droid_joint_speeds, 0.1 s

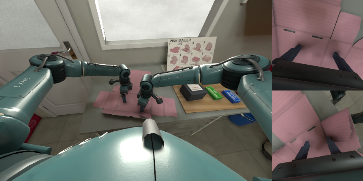R joints 89 10 -116 90 89 -64 10, 420 -2 29, 0 0 -100, -94 33 0, 57. L joints 83 26 -109 79 88 -67 -35, 507 132 15, 0 0 -100, 100 0 0, 110. Torso joints 426. Base. Head 7 49. Camera 104 9 532, 66 9 -75, 13 -99 0

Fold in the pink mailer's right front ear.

[0.03, -0.09, -0.06, -0.28, 0.18, 0.05, -0.85, 0.24, -0.01, 0.00, 0.00, -0.01, 0.00, 0.01, 0.00, 0.00, 0.005, 0.000, 0.000, 0.00, 0.00, 0.00]
